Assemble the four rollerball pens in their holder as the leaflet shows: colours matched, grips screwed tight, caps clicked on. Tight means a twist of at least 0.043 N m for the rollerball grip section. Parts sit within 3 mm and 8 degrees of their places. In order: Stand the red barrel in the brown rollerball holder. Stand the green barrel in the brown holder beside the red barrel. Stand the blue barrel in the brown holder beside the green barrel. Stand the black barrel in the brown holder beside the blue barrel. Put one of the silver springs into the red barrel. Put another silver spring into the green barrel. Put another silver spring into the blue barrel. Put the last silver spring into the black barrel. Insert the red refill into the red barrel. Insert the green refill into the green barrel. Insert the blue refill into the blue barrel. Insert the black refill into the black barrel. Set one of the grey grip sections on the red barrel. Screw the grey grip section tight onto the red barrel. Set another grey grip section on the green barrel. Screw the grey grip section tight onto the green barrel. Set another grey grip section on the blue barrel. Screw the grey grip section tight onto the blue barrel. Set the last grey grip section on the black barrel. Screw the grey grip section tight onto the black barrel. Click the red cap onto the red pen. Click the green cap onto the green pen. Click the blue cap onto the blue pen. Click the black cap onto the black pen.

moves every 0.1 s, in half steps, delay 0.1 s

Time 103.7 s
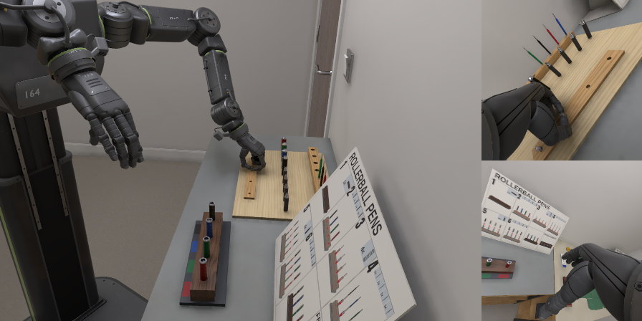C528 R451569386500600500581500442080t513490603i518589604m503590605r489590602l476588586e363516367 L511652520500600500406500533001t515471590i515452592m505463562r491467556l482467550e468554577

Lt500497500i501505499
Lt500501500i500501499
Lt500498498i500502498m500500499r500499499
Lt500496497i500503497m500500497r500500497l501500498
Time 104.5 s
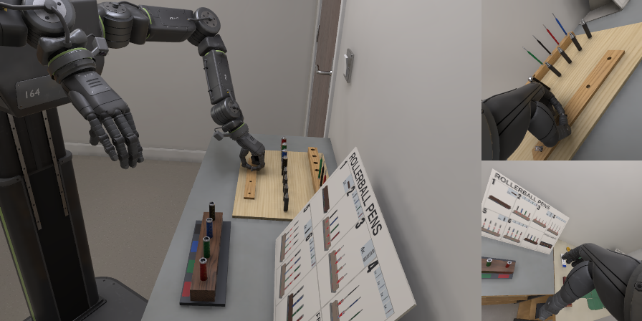C528 R451569386500600500581500442080t513490603i518589604m503590605r489590602l476588586e363516367 L511652520500600500406500533000t515470590i516455591m505463559r491466553l482467548e468554577

Li500504498m500500497r500500498l500500498
L498496500
L496486500m500500498r500499498l500500498
L496474494500502500500
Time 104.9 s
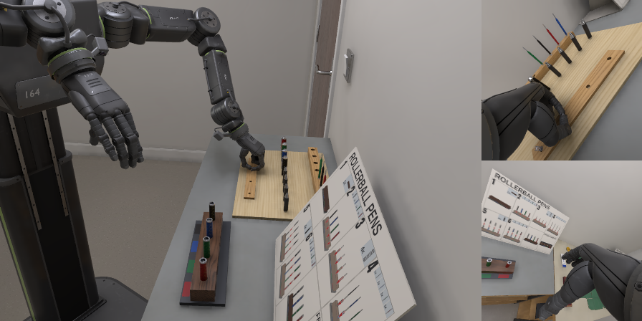C528 R451569386500600500581500442080t513490603i518589604m503590605r489590602l476588586e363516367 L511651520500600500406500533000t515470590i516455592m505463556r492467551l482467546e468554577

L491462478500504500500
L486454457500508500500
L478458429500510500500m500499499r500499499l500499499
L471464405500512500500e534504466
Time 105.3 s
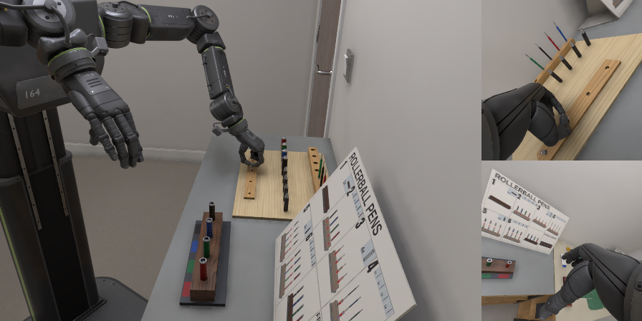C528 R451568386500600500581500442080t513490603i518589604m503590605r489590602l476588586e363516367 L509644514500600500407500537000t515470590i516456592m505463555r492466549l482467544e467553578

L468470390500512500500e547506449
L466470386500514500500e553504439
L464470384500514500500
L464470384500514500500
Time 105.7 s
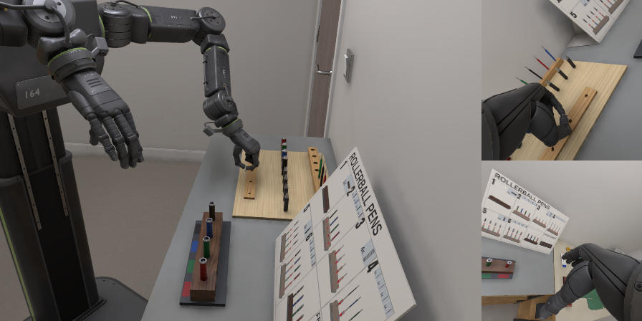C528 R451569386500600500581500442080t513490603i518589604m503590605r489590602l476588586e363516367 L504640497500600500410500543000t515470590i516456592m505462554r492465549l482466544e476554568

L464470384500514500500
L464470384498514500500
L464470384498514500500e545502404
L464470384500514500500
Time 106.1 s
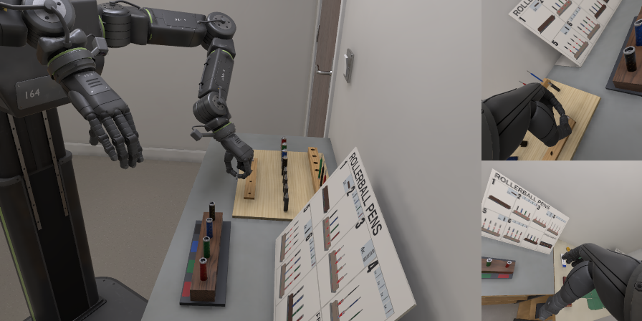C528 R451569386500600500581500442080t513490603i518589604m503590605r489590602l476588586e363516367 L498635476500600500414500550000t515470590i516456592m505462554r492465549l482466544e484556553

L464470386500514500500
L464470386500514500500
L466470386498514500500e521498395
L466470388498514500500e514496393
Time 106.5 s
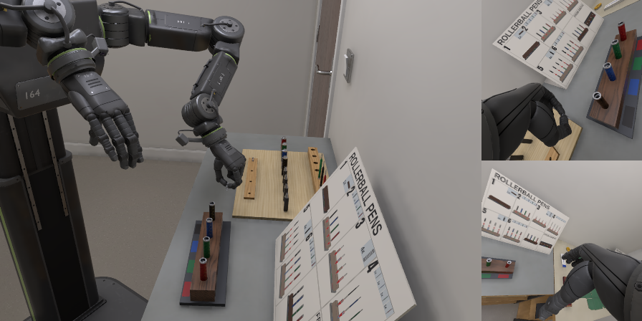C528 R451569386500600500581500442080t513490603i518589604m503590605r489590602l476588586e363516367 L492630456500600501418499557000t515470590i516456592m505462554r492465549l482466544e489555535

L469474395498512500500e509494401
L469478407500510500500e503496412
L476490425500508500500e498504426
L481502443498508500500e495510442
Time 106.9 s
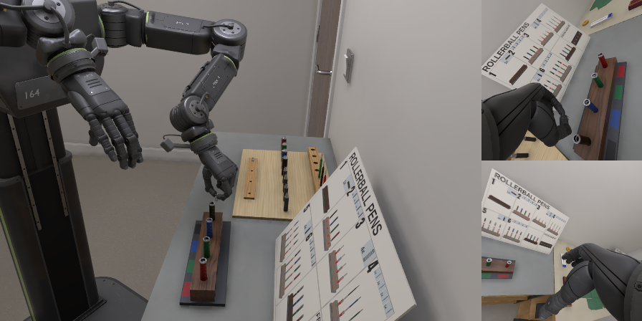C528 R451569386500600500581500442080t513490603i518589604m503590605r489590602l476588586e363516367 L487626437499600501422499563000t515470590i516456592m505462554r492465549l482466544e490555519

L488514467e496510466
L493516486498504498500e497510482
L498514498
hold
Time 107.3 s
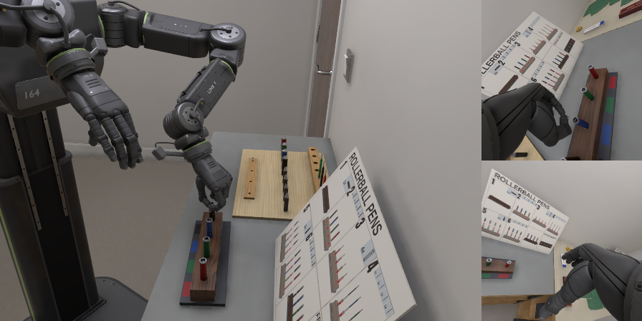C528 R451569386500600500581500442080t513490603i518589604m503590605r489590602l476588586e363516367 L485628431500600500425500566000t515470590i516456592m505462554r492465549l482466544e490556514

hold
hold
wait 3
L500500504
hold
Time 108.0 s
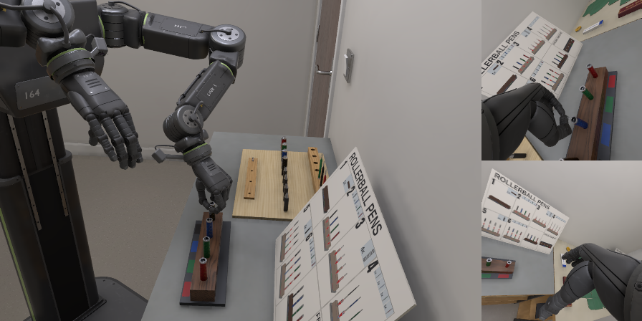C528 R451569386500600500581500442080t513490603i518589604m503590605r489590602l476588586e363516367 L485628431500600500425500566000t515470590i516456592m505462554r492465549l482466544e490557514

hold
hold
L496506500494500508500
L496516500491500515500
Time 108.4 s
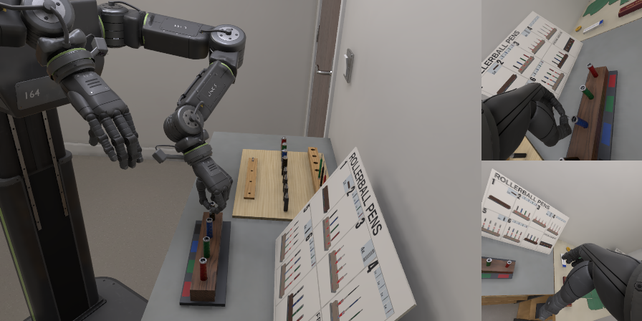C528 R451569386500600500581500442080t513490603i518589604m503590605r489590602l476588586e363516367 L485629431499600500425500566000t515470590i516456592m505462554r492465549l482466544e490557515

L496522500491500515500
L498522502495500510500
L498518502
L498516502
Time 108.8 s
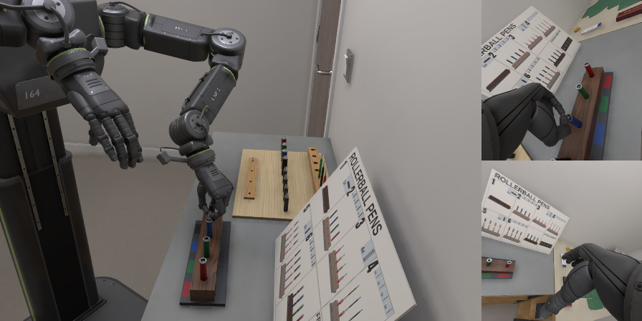C528 R451569386500600500581500442080t513490603i518589604m503590605r489590602l476588586e363516367 L484633431492600496425497566000t515470590i516456592m505462554r492465549l482466544e490560517

L498510502
hold
hold
hold
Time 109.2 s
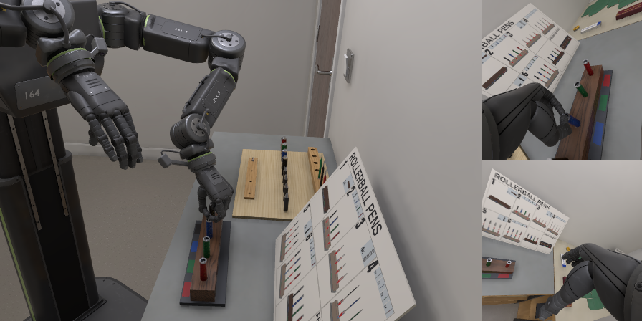C528 R451569386500600500581500442080t513490603i518589604m503590605r489590602l476588586e363516367 L484634431491600496425497566000t515470590i516456592m505462554r492465549l482466544e489561517

Lt500498499i500502499
L498496502t500499500i500501500
L498494502t500501500i500499500
L498492502t500502500i500498500
L498482502t500503500i500497500
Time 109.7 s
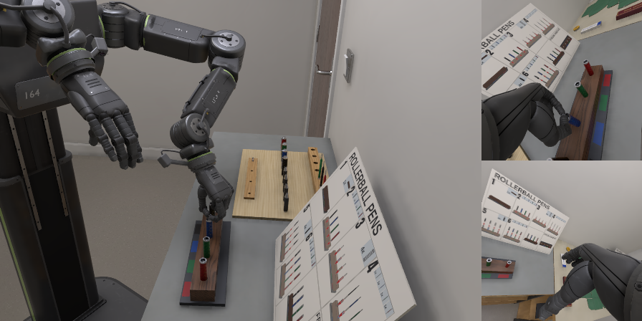C528 R451569386500600500581500442080t513490603i518589604m503590605r489590602l476588586e363516367 L484634431492600496425497566000t515471590i516454592m505462554r492465549l482466544e489560517

L500470506t500503500
L503464520500504498500t500505500i499493499m500501503r500500502l500501502
L508466540500508498500t500503500m500501505l500501503e506470546
L516480569500514498500t500501500m500501506r500502503e504472572
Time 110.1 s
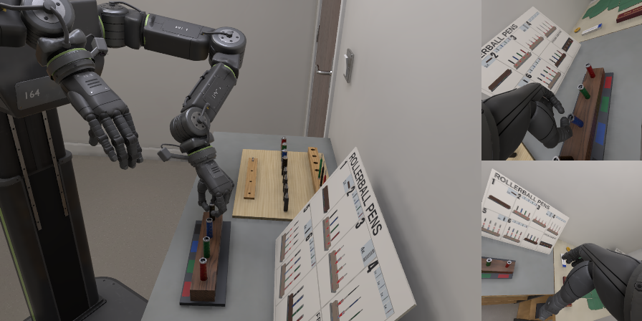C528 R451569386500600500581500442080t513490603i518589604m503590605r489590602l476588586e363516367 L485628434492600496426497567007t515476590i515448592m505463557r492465550l482467545e490557521

L523496593500518498500m500500505r500502503e497480596
L528510613500520498500m500501503r500501503l500500501e488486615
L528514621500522498500m500500502l500500501e478486621
L529514625502522498500r500500502e470482622
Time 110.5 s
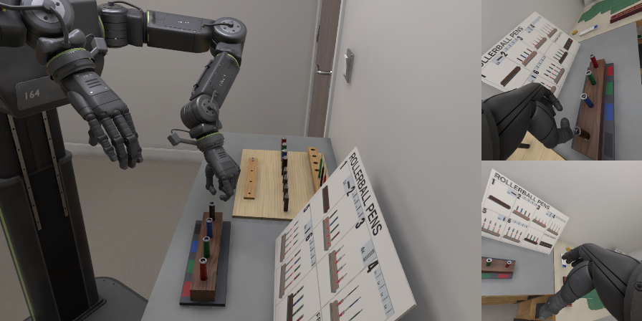C528 R451569386500600500581500442080t513490603i518589604m503590605r489590602l476588586e363516367 L489628449493600496433499574007t515475590i515446591m505464561r492467553l482467547e489554540

L529514625502522498500l501500501e462484616
L529514625502522498500r500500502l501500501e456482608
L528514623502522498500l500500501
L528514623502522498500l500500501
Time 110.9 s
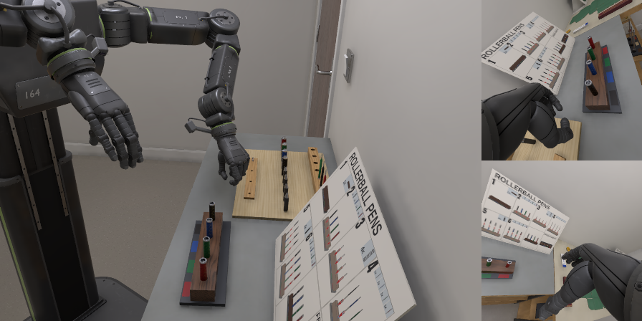C528 R451569386500600500581500442080t513490603i518589604m503590605r489590602l476588586e363516367 L495631471495600497444499583007t515475590i515446591m505464562r492467555l482467548e481551560

L528514623500520498500l500500502e438498587
L528514623500522498500e434502584
L531514625502522496500e436504571
L531512625502522496500
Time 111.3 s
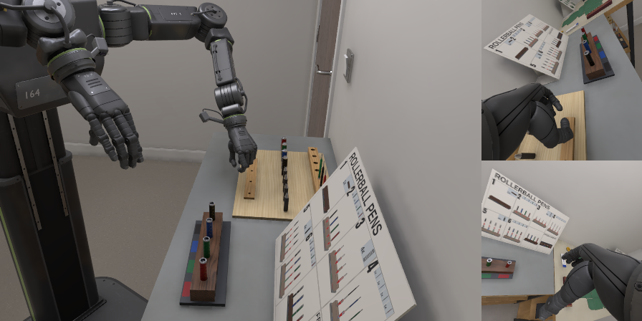C528 R451569386500600500581500442080t513490603i518589604m503590605r489590602l476588586e363516367 L500634493495600498455500589007t515475590i515446591m505464562r492466556l482467550e470550576

L528512623502522496500
L528514623502522498500
L528514621502524498500
L528512615500522498500
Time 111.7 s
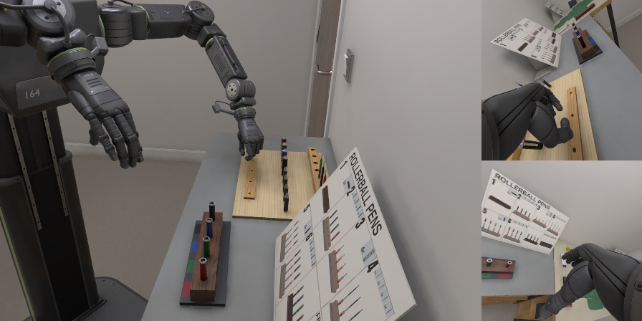C528 R451569386500600500581500442080t513490603i518589604m503590605r489590602l476588586e363516367 L506637515497600500467499594007t515475590i515446591m505464562r492466556l482467550e461550584

L523512605500520496500
L518520583500518496500
L513528561500514496500
L508528536502510498500
